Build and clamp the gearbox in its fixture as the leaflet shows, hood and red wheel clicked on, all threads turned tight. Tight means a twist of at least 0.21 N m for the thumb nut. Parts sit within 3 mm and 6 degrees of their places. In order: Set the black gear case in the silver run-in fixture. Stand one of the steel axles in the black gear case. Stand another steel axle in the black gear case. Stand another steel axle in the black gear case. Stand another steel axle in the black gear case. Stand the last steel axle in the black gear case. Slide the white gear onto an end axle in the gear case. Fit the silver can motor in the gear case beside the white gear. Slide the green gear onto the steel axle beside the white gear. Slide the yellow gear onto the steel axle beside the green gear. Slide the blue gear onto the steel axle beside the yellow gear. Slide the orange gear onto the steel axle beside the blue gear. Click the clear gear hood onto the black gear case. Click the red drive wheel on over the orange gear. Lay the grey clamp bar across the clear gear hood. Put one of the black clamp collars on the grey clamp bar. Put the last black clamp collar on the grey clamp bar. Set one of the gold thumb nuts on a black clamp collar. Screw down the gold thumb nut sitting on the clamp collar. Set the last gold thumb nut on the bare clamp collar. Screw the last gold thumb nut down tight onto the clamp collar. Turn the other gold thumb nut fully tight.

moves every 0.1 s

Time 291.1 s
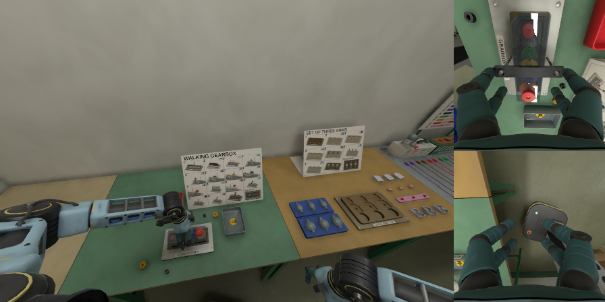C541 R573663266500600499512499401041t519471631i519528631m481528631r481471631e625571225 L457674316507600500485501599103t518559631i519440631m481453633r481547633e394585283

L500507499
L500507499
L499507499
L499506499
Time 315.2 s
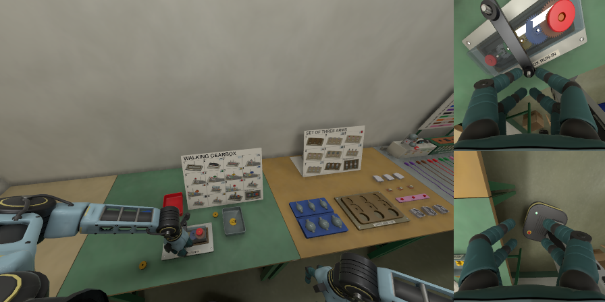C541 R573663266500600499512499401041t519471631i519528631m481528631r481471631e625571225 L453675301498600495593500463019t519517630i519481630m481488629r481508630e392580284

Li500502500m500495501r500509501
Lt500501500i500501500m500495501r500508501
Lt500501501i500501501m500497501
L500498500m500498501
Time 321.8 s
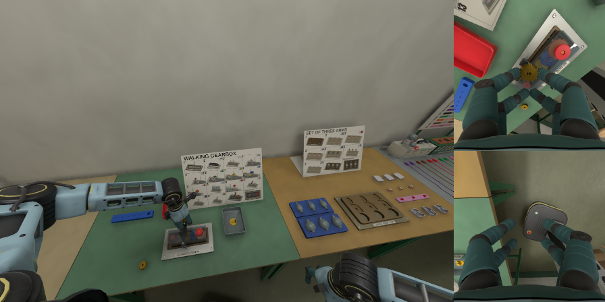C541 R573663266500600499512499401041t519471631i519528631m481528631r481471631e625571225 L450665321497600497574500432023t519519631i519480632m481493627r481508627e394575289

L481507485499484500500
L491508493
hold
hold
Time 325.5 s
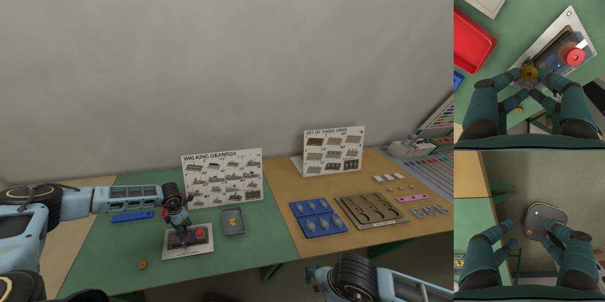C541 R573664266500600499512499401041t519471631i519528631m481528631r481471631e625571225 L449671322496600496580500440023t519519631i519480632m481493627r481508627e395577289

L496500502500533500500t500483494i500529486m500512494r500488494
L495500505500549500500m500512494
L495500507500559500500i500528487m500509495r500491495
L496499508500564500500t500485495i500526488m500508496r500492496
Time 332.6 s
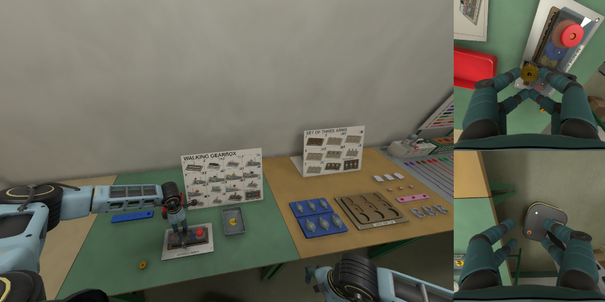C541 R573663266500600499512499401041t519471631i519528631m481528631r481471631e625571225 L447672324495600498536500407021t519519630i519481631m481494626r481504626e395576290

L499499511500574500500
L502499510500573500500
L503499509500569500500i500533483m500517490r500483490
L504499508500561501500
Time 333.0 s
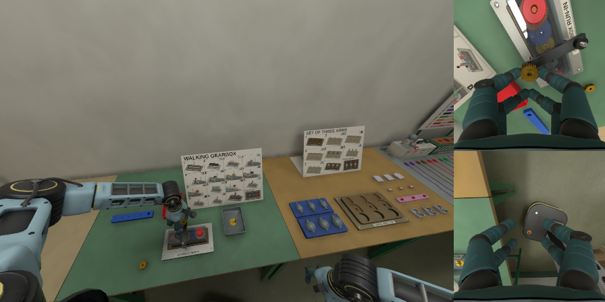C541 R573664266500600499512499401041t519471631i519528631m481528631r481471631e625571225 L447672328495600502456500410021t519519630i519481631m481494626r481504626e397575291

L504499505500543500500
hold
hold
hold
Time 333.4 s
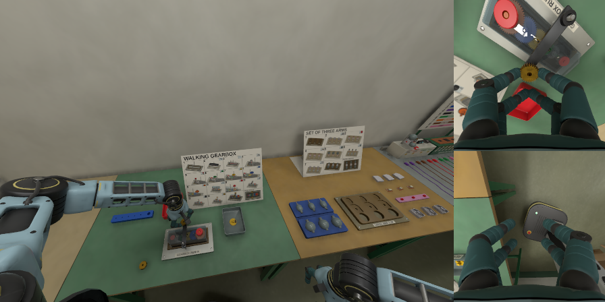C541 R573664266500600499512499401041t519471631i519528631m481528631r481471631e625571225 L448672329496600504426500432021t519519630i519481631m481494626r481505626e397574292

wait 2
L500499499500501500500t500489496i500518493m500509495r500491495
L500499499500499500500t500499500i500499500m500501500r500501500
L498500497500483500500t500502500i500498500m500498500r500502500
L496500495500463500500t500504500i500496500m500496500r500504500
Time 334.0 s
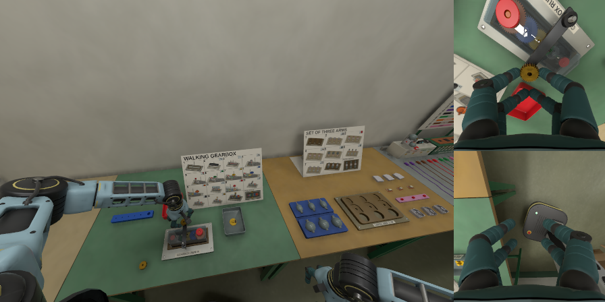C541 R573664266500600499512499401041t519471631i519528631m481528631r481471631e625571225 L448672329496600504432500427026t519521631i519479631m481492627r481507627e397574292

L496500492500445500500t500506500i500494500m500489502r500511502
L496499490500434500500t500507500i500494500m500487503r500514503
L498499488500429500500t499502500i500498500m500487503r500513503e498503497
L499499488501427501500m500491502r500510502
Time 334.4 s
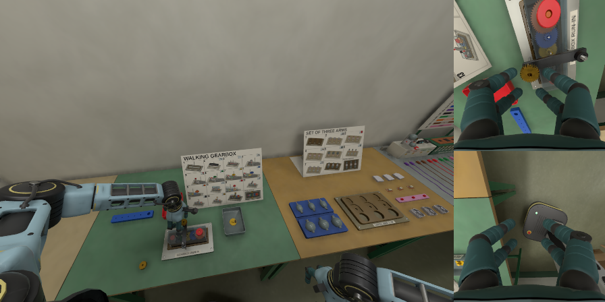C541 R572664266500600499512499401041t519471631i519528631m481528631r481471631e625571225 L447672326495600500487500401037t519527631i519473631m481481629r481519629e396576291

L501500488500427501500m500494502
L504500489500427500500r500504501
L506500490500427500500
L508500491501427500500
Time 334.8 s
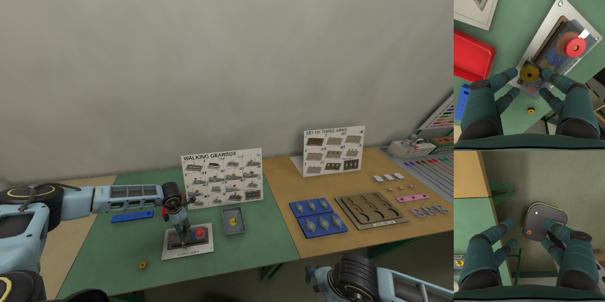C541 R572664266500600499512499401041t519471631i519528631m481528631r481471631e625571225 L448672323496600496564500423035t518526631i519474631m481475631r481525631e395577289

L509500493501427500500
L510499495501427500500
L511499497500426500500e502505499
L511499500500426500500e502504500
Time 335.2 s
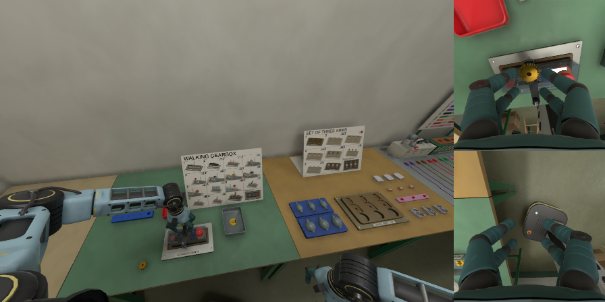C541 R573664266500600499512499401041t519471631i519528631m481528631r481471631e625571225 L452672321500600495600500506035t518526631i519474631m481475631r481525631e395579288

L510500502500426500500
L509500504500427500500
L508500506500427500500
L507499508501427500500
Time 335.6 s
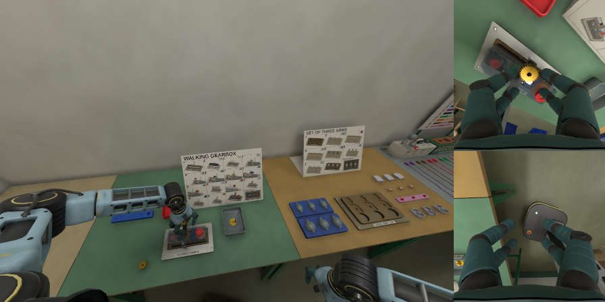C541 R572664266500600499512499401041t519471631i519528631m481528631r481471631e625571225 L455672323504600496563501577035t518526631i519474631m481475631r481525631e396581288

L505500509501426500500
L503499510501426500500
L500500510500427500500
L498500510500427500500e501505498
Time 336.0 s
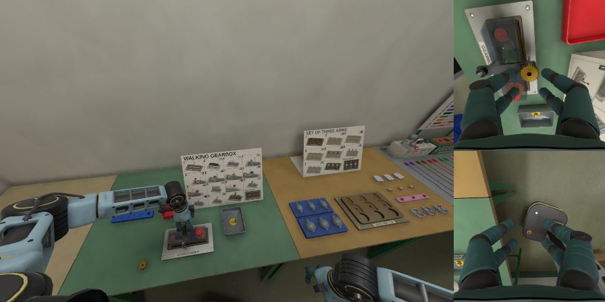C541 R572664266500600499512499401041t519471631i519528631m481528631r481471631e625571225 L456672327505600501486500599035t518526631i519474631m481475631r481525631e396584287

L496500509500427500500e501504498
L494499508501426500500t500495500i500506500m500505500r500495500e500503498
L492499507501426500500t500490500i500510500r500490500
L491499506501427500500i500505500m500505500r500496500
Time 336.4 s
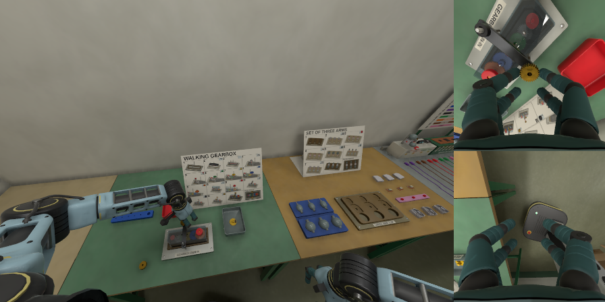C541 R572664266500600499512499401041t519471631i519528631m481528631r481471631e625571225 L454672330502600504418499557025t518521631i519479632m481479631r481520631e396585286

L490500503500431500500t500501500m500505500r500496500
L491500501500438500500t500499500i500502499m500503500r500499500
L493500500500456500500t500487496i500520493m500517494r500483494
L496499500501478500500t500475489i500535482m500531483r500468483
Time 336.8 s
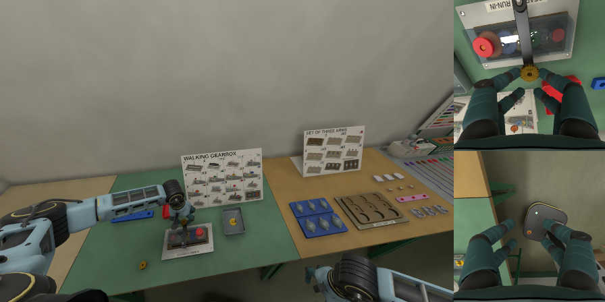C541 R573663266500600499512499401041t519471631i519528631m481528631r481471631e625571225 L451672330500600505400500500024t518520631i519480631m481485630r481515630e396587284

L501499499500508500500t501469483i500543471m500538473r500462473
L505499499500534500500t501473485i500540475m500524483r500476483
L509499497500554500500t500476488i500537478m500520487r500480487
L510499495500565500500t500478490i500535481m500518489r500482489
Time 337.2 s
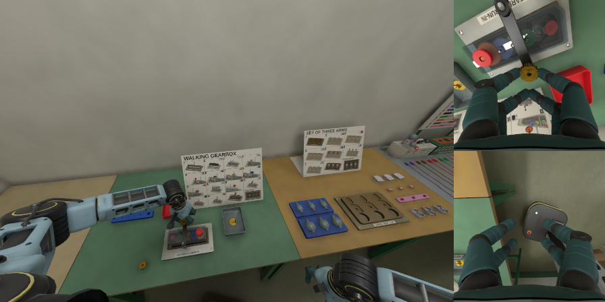C541 R573663266500600499512499401041t519471631i519528631m481528631r481471631e625571225 L453672330501600505405500532021t519518630i519481631m481495626r481505626e396587284

L510499493500571500500
L508499491500573500500m500517489r500482489e501492507
L507499490500573500500i500534481
L505499489500573500500t500478491i500534482m500517490r500483490
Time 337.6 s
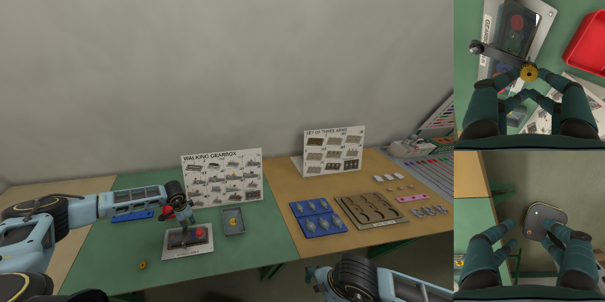C541 R572663266500600499512499401041t519471631i519528631m481528631r481471631e625571225 L455672328504600502458500591021t519519630i519481631m481494626r481505626e396585286

L502499488500573500500
L500499487500574500500
L497499488500574500500
L495499489500574500500t499479491i501533483m500516491r500484491
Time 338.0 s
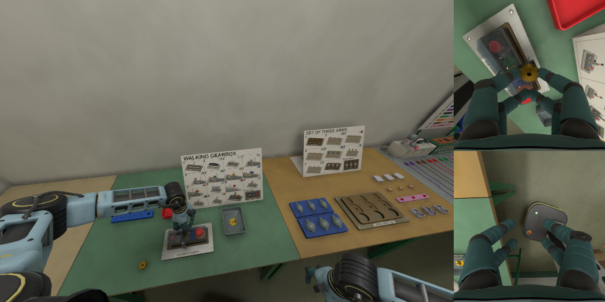C541 R572663266500600499512499401041t519471631i519528631m481528631r481471631e625571225 L455672324504600498539500592021t519519630i519481631m481494626r481505626e396583287

L493499490500573500500
L491499492500573500500i501532483m500515491e499491504
L490499493500573500500i501532484r500485491
L489499495500574500500t500480492i501532484
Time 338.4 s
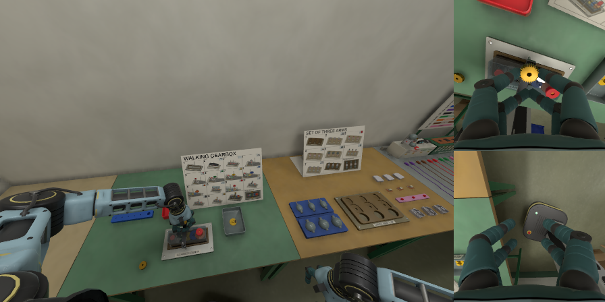C541 R572664266500600499512499401041t519471631i519528631m481528631r481471631e625571225 L453672321501600495594500534022t518519630i519481631m481494626r481505626e396580288

L489499498500574500500i501531484
L488499500500574500500
L489499502500573500500
L490499504500573500500
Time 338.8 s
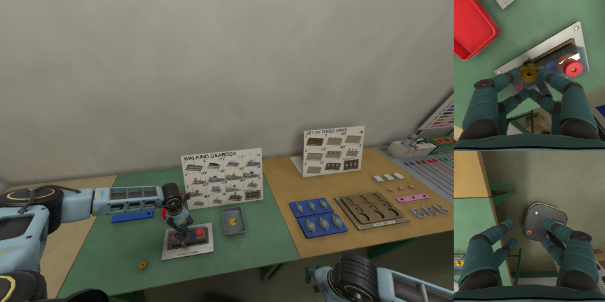C541 R572664266500600499512499401041t519471631i519528631m481528631r481471631e625571225 L449672322497600496589500453022t518519630i519481631m481494626r481505626e395578288

L491499507500573500500
L493499508500574500500e503492507
L495499510500574500500
L497499510500574501500
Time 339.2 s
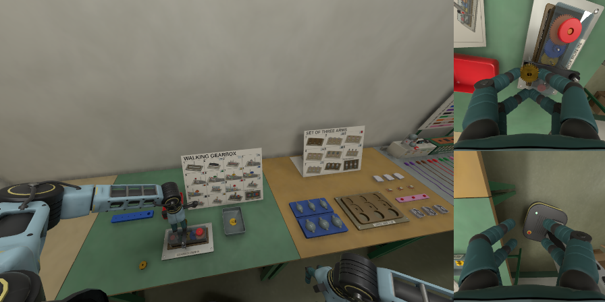C541 R573664266500600499512499401041t519471631i519528631m481528631r481471631e625571225 L447672325495600499525500403022t518519630i519481631m481494626r481505626e396576290

L499499511500573501500
L501499510500572500500
L503499509500569500500
L504499508500562500500
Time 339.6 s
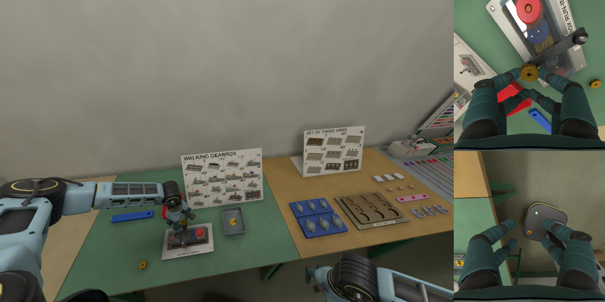C541 R573663266500600499512499401041t519471631i519528631m481528631r481471631e625571225 L447672328495600503457500410022t518519630i519481631m481494626r481505626e397575292

L504499505500543500500
hold
L501499501500509500500
L500499500
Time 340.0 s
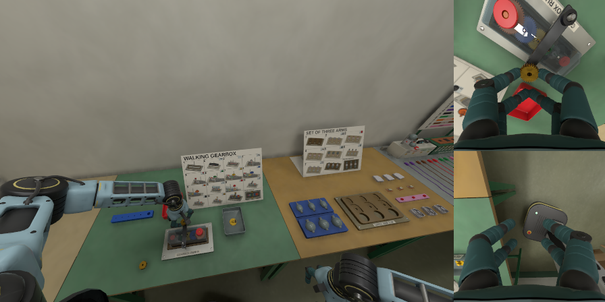C541 R573663266500600499512499401041t519471631i519528631m481528631r481471631e625571225 L448672329496600504427500432022t518519630i519481631m481494626r481505626e397574292

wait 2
L500499500500501500500t500490497i500517494m500508496r500492496
L500499499500499500500t500499500i500499500m500499500r500499500
L498499497500483500500t500502500i500498500m500498500r500502500
L496499495500463500500t500504500i500496500m500496500r500504500
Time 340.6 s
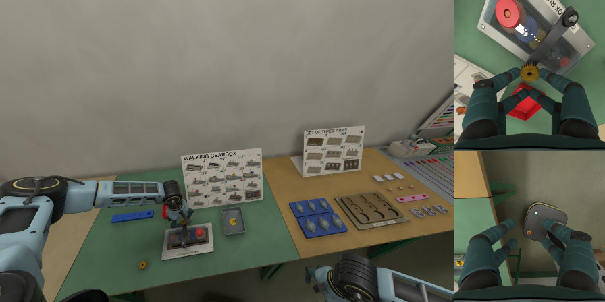C541 R573664266500600499512499401041t519471631i519528631m481528631r481471631e625571225 L448672329496600504429500430025t518521631i519479631m481492627r481506627e397574292

L496500492500445500500t500506500i500494500m500490502r500512502
L496500489500434500500t500506500i500496500m500487503r500514503
L498500488500429500500t500502500m500487503r500514503e498503497
L499499488500427500500m500491502r500510502
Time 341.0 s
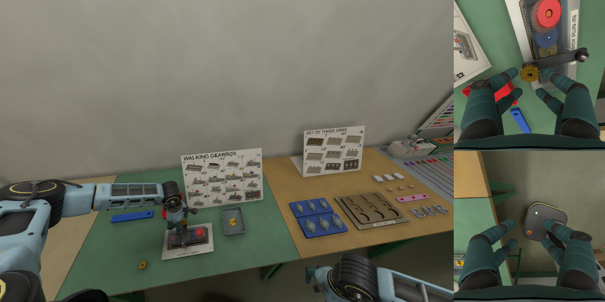C541 R572663266500600499512499401041t519471631i519528631m481528631r481471631e625571225 L447672326495600500498500400036t518527631i519474631m481479630r481521630e396575291

L501500488500427500500r500506502
L504500489500427500500m500497501
L506500490500427500500m500498501r500502501
L508499491500427500500
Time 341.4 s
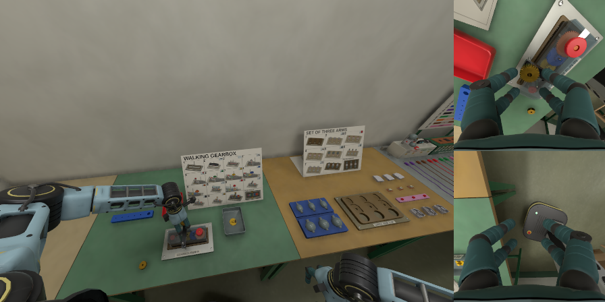C541 R573663266500600499512499401041t519471631i519528631m481528631r481471631e625571225 L448672323496600496564500423035t518526631i519474631m481476631r481525631e395577289

L509499493501427500500
L510499495501426500500
L511500497500426500500
L511500500500427500500e503505500
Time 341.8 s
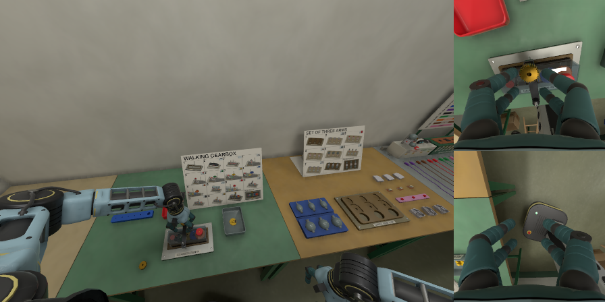C541 R573663266500600499512499401041t519471631i519528631m481528631r481471631e625571225 L451672321500600495600500496035t518526631i519474631m481475631r481525631e395579288

L510500502500427500500
L509500504500427500500
L508500506500427500500
L507499508500426500500
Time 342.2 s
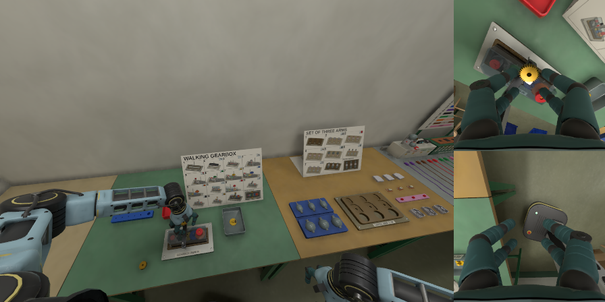C541 R572664266500600499512499401041t519471631i519528631m481528631r481471631e625571225 L454672323503600496571500570035t518526631i519474631m481475631r481525631e396581288

L505499509500426500500
L503499510501427500500
L501500510501427500500
L498500509500427500500e501505498
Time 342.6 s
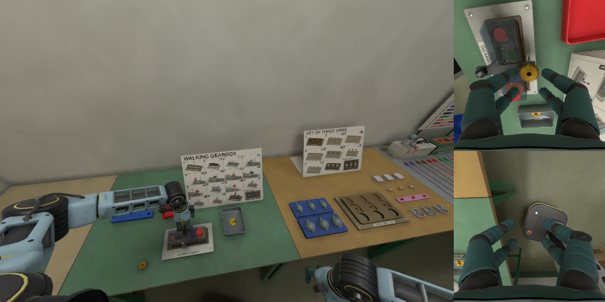C541 R572664266500600499512499401041t519471631i519528631m481528631r481471631e625571225 L456672326505600500497500600035t518526631i519474631m481475631r481525631e396584286

L496500509500427500500e501504499
L494499509500427500500t501494500i500505500m500505500r500495500
L492499507501426500500t501489500
L491499506501427500500t500495500i500505500m500505500r500495500
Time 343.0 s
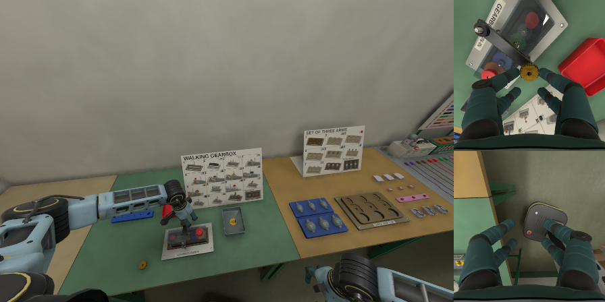C541 R572663266500600499512499401041t519471631i519528631m481528631r481471631e625571225 L454672330503600504418500557026t519520631i519478631m481479631r481521631e396585286

L490500503500431500500t499500500i500505500m500505500r500495500
L491500501500438500500t500501500i500501500m500505500r500495500
L493499500500456500500t500491497i500510497m500509497r500491497
L496499500501477500500t501479492i500527488m500525488r500475488
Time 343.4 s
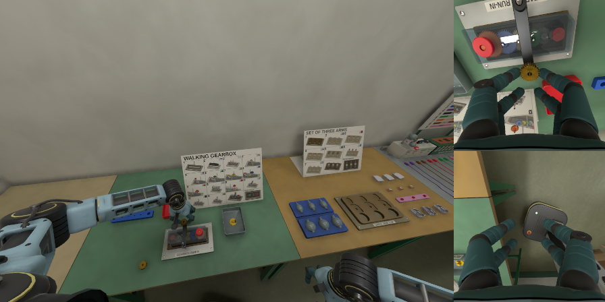C541 R573663266500600499512499401041t519471631i519528631m481528631r481471631e625571225 L451672331500600505400500497024t518520631i519480631m481486630r481514630e396587284

L501500499500508500500t500470484i500540475m500536476r500464476
L506499498500534500500t500471485m500528480r500472480
L509499496500554500500t500475488i500537479m500521487r500480487e502494507
L510499494500566500500t501476489i500535480m500519488r500481488
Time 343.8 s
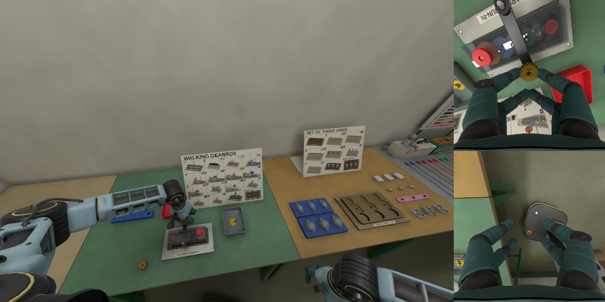C541 R573663266500600499512499401041t519471631i519528631m481528631r481471631e625571225 L453672330502600505405500532021t518518630i519481631m481495626r481505626e396587284

L510499492500571500500t501477490i500535481m500518489r500482489
L508499490500574500500i500534481
L506499489500574500500t500478490i500533482m500517490r500483490
L504499488500574500500
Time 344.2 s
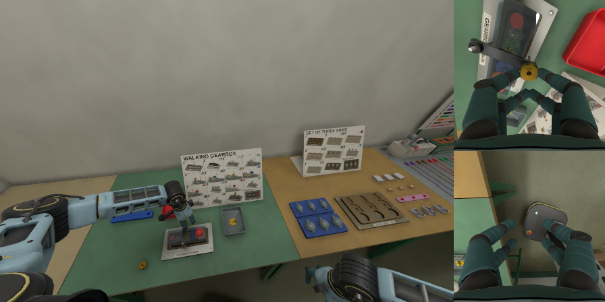C541 R572663266500600499512499401041t519471631i519528631m481528631r481471631e625571225 L455672328505600502458500591021t519518630i519481631m481495626r481505626e396585286

L501499487500574500500m500516490r500484490
L499499487500575500500t500478491i500532483
L496499488500575501500e500491505
L494499489500575501500
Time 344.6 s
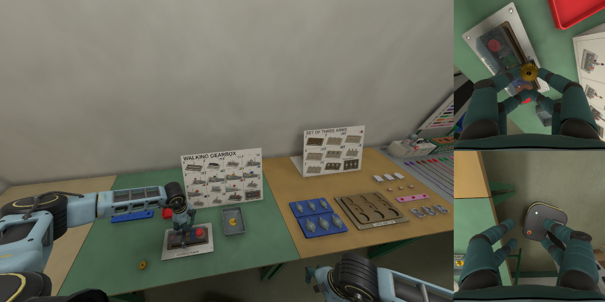C541 R572663266500600499512499401041t519471631i519528631m481528631r481471631e625571225 L456672324505600499529500596021t519518630i519480631m481495626r481505626e396583287

L492499490500574500500
L490499492500574500500t500479491i500531484m500515491r500485491
L489499494500574500500
L488499496500574500500
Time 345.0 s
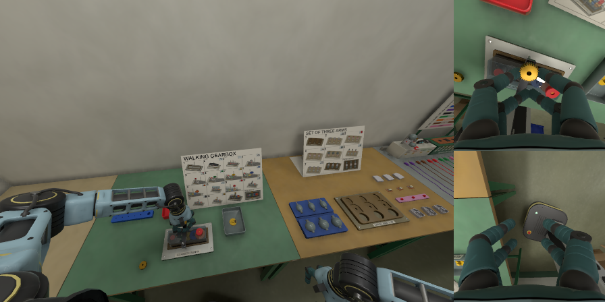C541 R572664266500600499512499401041t519471631i519528631m481528631r481471631e625571225 L453672321502600495594500534021t519518630i519481631m481495626r481505626e396581288

L487499499500575500500
L487499502500575500500
L488499504500575500500e501491506
L490499506500574500500
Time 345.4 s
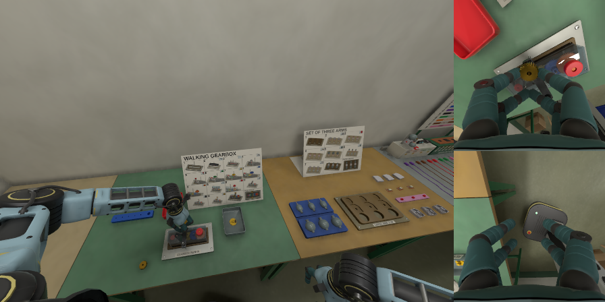C541 R573664266500600499512500401041t519471631i519528631m481528631r481471631e625571225 L450672321498600495593500463021t519519630i519481631m481495626r481505626e395579289

L491499508500574500500
L493499510500574500500
L495499511500575500500
L498499512500575500500
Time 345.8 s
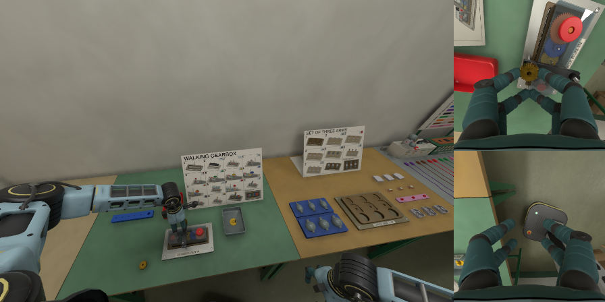C541 R573664266500600499512499401041t519471631i519528631m481528631r481471631e625571225 L447672325495600499526500403021t519518630i519481631m481495626r481505626e396576290

L501499512500575500500
L503499511500574500500
L505499510500570500500
L506499508500562500500
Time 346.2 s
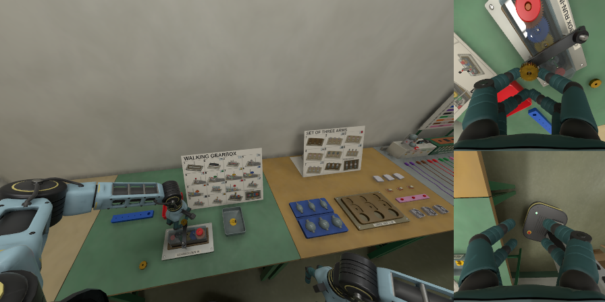C541 R573663266500600499512499401041t519471631i519528631m481528631r481471631e625571225 L447672328495600503449500414021t519518630i519481631m481495626r481505626e397575291

L505499505500544500500e504495506
hold
hold
hold
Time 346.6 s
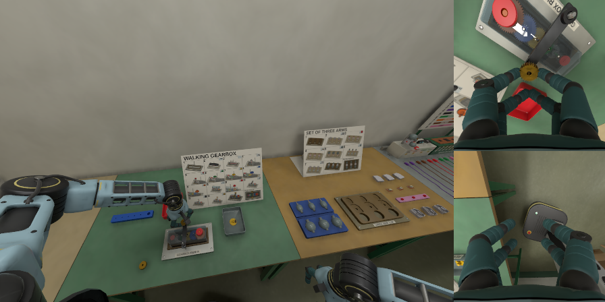C541 R573663266500600499512499401041t519471631i519528631m481528631r481471631e625571225 L448672329496600504427500432021t519518630i519481631m481495626r481505626e397574293

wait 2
L501499499500501500500t500489496i500517493m500508496r500492496
L501499499500499500500t501500500i500501500m500499500r500499500
L500499497500483500500t500502500i500498500m500498500r500502500
L498499494500463500500t500504500i500496500m500496500r500504500
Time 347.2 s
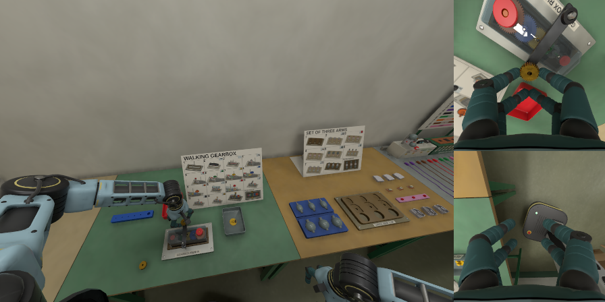C541 R573663266500600499512499401041t519471631i519528631m481528631r481471631e625571225 L448672329496600504427500432024t519520631i519480631m481493627r481506627e398574293

L496499491500445500500t500505500i500494500m500490502r500511502
L496499490501435500500t500506500m500487503r500514503
L497500488501430500500t500503500i500498500m500487503r500513503
L499500488501428500500t499500500m500491503r500509503
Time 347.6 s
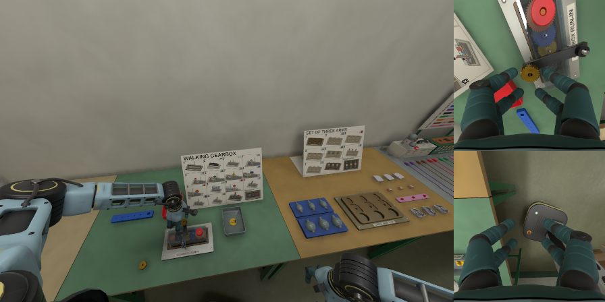C541 R572663266500600499512499401041t519471631i519528631m481528631r481471631e625571225 L447672327495600501477500403036t519527631i519474631m481483629r481517629e396575291

L501500489500427500500t500499500m500494502r500506502
L503500489500427500500e499504497
L506500490500426500500
L508499491500426500500m500498500
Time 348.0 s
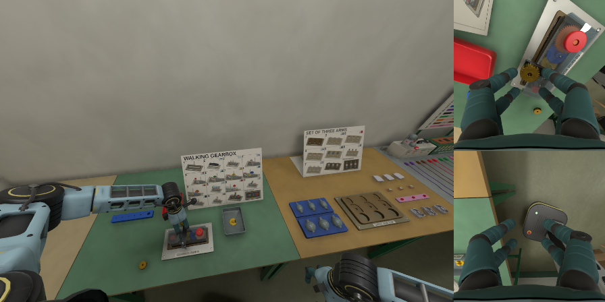C541 R573663266500600499512499401041t519471631i519528631m481528631r481471631e625571225 L448672323496600497564500423035t519526631i519474631m481476631r481524631e396577289

L510499493500427500500r500501500
L510499495501427500500m500499500
L511500497501427500500
L511500500500427500500
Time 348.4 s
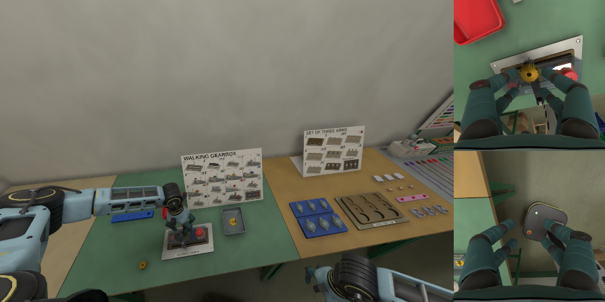C541 R572664266500600499512499401041t519471631i519528631m481528631r481471631e625571225 L451672321499600495600500495035t519526631i519474631m481474631r481525631e395579288

L510500502500427500500
L509500504500426500500e503505500
L508499506501426500500
L507500507500426500500
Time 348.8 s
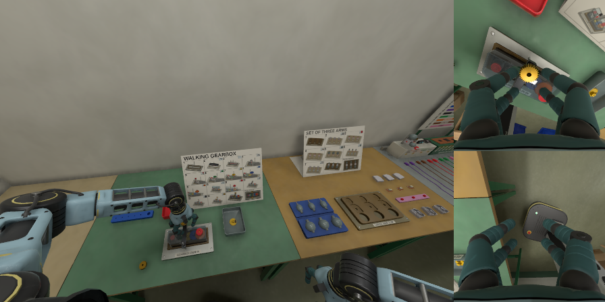C541 R572664266500600499512499401041t519471631i519528631m481528631r481471631e625571225 L454672323503600496571500570035t519526631i519474631m481474631r481525631e396581288

L505499509500427500500
L503500510500427500500
L501500510501427500500
L499499510501427500500
